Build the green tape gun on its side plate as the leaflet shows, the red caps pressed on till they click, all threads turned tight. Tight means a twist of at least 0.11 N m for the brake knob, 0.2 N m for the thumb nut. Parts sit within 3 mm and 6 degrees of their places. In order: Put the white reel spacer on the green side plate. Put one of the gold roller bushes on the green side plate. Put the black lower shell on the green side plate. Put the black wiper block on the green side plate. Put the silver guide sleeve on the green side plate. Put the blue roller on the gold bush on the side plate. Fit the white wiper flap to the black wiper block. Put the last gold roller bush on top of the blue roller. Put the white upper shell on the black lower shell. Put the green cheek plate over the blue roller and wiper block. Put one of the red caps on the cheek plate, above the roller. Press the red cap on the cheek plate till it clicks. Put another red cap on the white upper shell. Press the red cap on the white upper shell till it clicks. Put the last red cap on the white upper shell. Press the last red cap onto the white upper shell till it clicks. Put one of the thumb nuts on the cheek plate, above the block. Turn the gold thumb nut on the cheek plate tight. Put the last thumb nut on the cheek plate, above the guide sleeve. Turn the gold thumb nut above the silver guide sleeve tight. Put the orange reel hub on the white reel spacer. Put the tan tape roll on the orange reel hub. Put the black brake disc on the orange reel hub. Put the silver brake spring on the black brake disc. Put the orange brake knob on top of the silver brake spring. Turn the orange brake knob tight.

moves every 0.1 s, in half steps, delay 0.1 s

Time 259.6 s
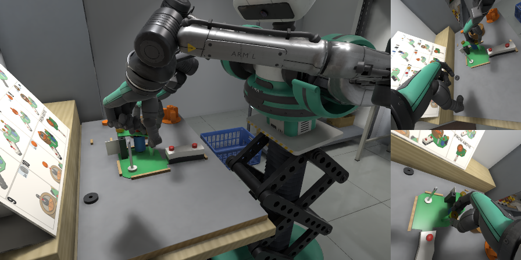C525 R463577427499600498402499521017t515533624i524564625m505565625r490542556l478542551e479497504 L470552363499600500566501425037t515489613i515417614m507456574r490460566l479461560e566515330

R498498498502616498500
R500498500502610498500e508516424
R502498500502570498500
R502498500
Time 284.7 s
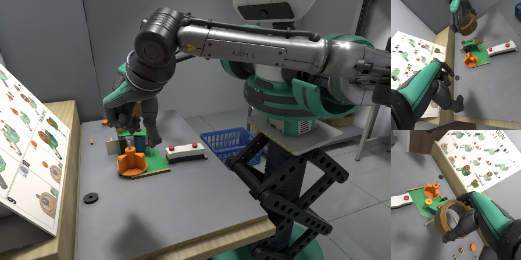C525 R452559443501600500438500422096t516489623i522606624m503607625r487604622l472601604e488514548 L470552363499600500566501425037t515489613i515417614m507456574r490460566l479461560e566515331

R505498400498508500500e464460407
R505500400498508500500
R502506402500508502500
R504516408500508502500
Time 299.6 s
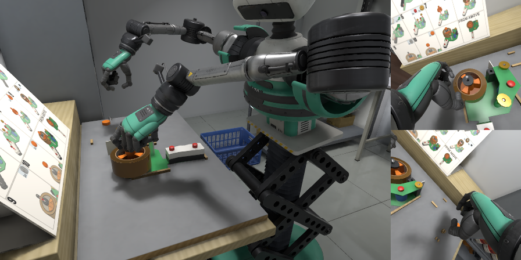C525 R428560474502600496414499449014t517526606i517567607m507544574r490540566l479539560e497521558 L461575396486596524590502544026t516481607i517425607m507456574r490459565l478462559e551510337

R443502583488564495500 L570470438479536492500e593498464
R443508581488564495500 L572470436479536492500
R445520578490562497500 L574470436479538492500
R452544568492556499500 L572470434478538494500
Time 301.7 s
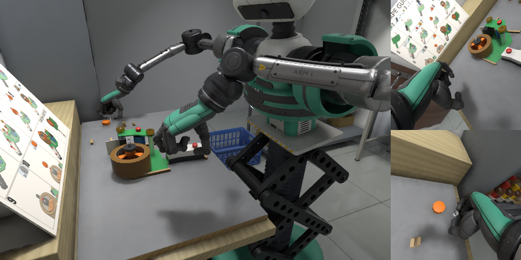C525 R409601499497598483401500517014t517526606i517567607m507544574r490540566l479539560e496531560 L489567370499600498600501496026t516481607i517425607m507456574r490459566l479461559e589522327

R500500500
hold
Rt500503500i500498500
Rt500505500i500495500
hold
Ri500495500
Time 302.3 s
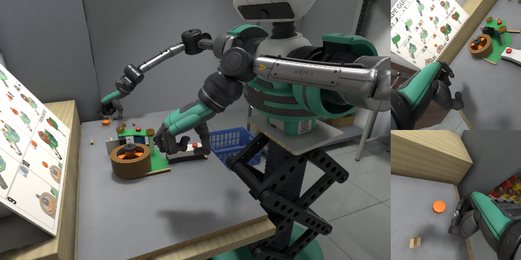C525 R409602499497598482401500517010t517529606i518564608m507544574r490540566l479539560e496531559 L489567370499600498600501496026t516481607i517425607m507456574r490459566l479461559e589522327

Rt500502500i500495500
hold
Rt500502500i500497500
Rt500499500i500499500
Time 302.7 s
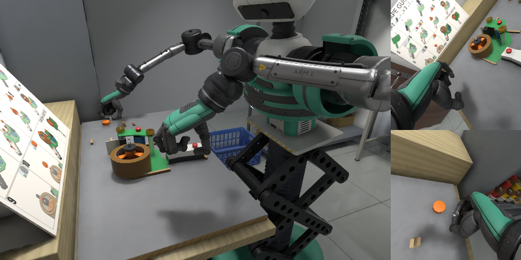C525 R409602499497598482401500517005t517532606i518560608m507544574r490540566l479539560e496531559 L489567370499600498600501496026t516481607i517425607m507456574r490459566l479461559e589522327

Rt501501499i501498499m500500499r500501499l500500499
Rt501502498i501497498m500500497r500500497l500500497
R500496500t501504498i501496498
R502472500m500500497r500500497
R502444500i500496499m500500497r500500497l501501498
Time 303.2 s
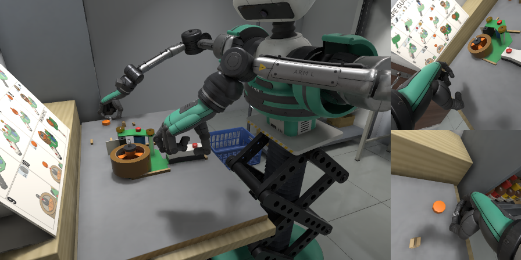C525 R409601499497598483401500517003t518533605i519559607m507544572r490540563l479539557e497531560 L489567370499600498600501496026t516481607i517425607m507456574r490459566l479461559e589522327

R502418500m500500497l501501498
R504404494t499501500i500497499m500500497r500501497l500500498
R510402479500494498500l500500498
R520414458500488498500r500501499l500500499
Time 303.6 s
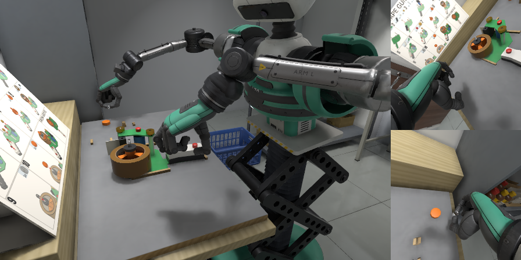C525 R409586499496598482401499517003t518533606i518559608m507544568r490540561l479540555e499530561 L489567370499600498600501496026t516481607i517425607m507456574r490459566l479461559e589522327

R530438432500480500500
R537462415500476500500
R542484405500474498500e476482478
R544496403500474500500e474480472
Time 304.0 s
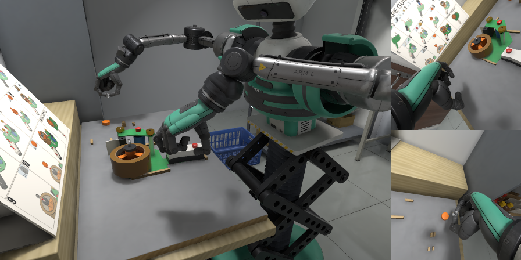C525 R416572486499598482400500504003t517533606i518559608m507544567r490541560l479540554e496527559 L489567370499600498600501496026t516481607i517425607m507456574r490459566l479461559e589522327

R544500403500474500500m500500501r500500501e472482470
R544500403498474500500e469484465
R544500403498474498500e469484463
R544498403498474500500e468480457
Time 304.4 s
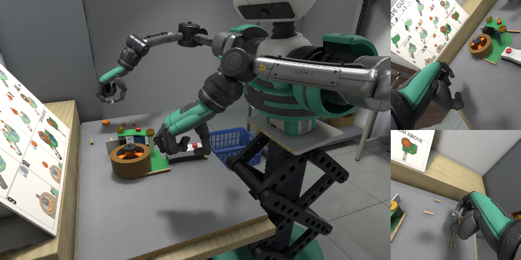C525 R425572465503598483401500485003t517533606i518559608m507544568r490541560l479540554e490523553 L489567370499600498600501496026t516481607i517425607m507456574r490459566l479461559e588523327

R544500403500474500500e466480451
R544496403500474500500
R544498403498474500500
R542498403498474500500
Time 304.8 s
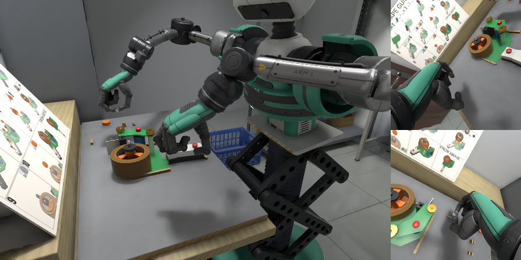C525 R435571444506599484406500466003t517533606i518559608m507544568r490541560l479540554e483518542 L489567370499600498600501496026t516481607i517425607m507456574r490459566l479461559e588522327

R542500403498474500500e471486435
R542498403500474500500e472486429
R542498403500474500500e476490428
R542500407498474500500e480492428
